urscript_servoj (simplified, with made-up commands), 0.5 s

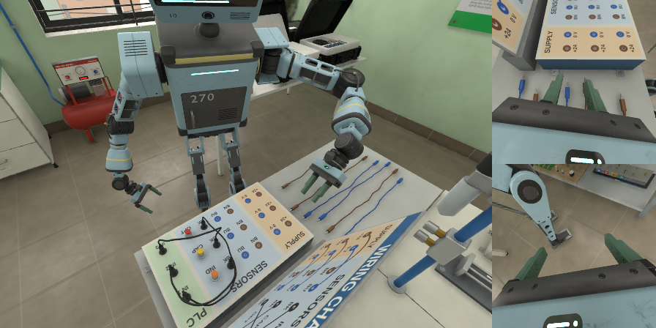R joints -6 31 -12 46 121 -52 34, 75 -374 481, 27 63 -73, 90 -44 -5, 110. L joints 96 57 -93 92 123 -37 108, 560 219 916, 28 -71 -65, -96 -20 -20, 41. Torso joints 453. Base. Camera 952 -153 1512, -69 24 -69, 31 95 3
right: servoj([-0.1030, 0.5415, -0.2039, 0.8026, 2.1081, -0.9154, 0.5915])
right: rq_move(0)
left: servoj([1.6786, 1.0014, -1.6304, 1.6073, 2.1470, -0.6541, 1.8791])
left: rq_move(161)
set_torso([0.453])
set_base([0.000, 0.000, 0.0000])

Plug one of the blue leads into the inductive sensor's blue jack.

right: servoj([-0.1017, 0.5401, -0.2039, 0.7988, 2.1084, -0.9168, 0.5893])
left: servoj([1.5793, 0.9176, -1.6027, 1.4015, 2.2864, -0.7070, 1.8907])
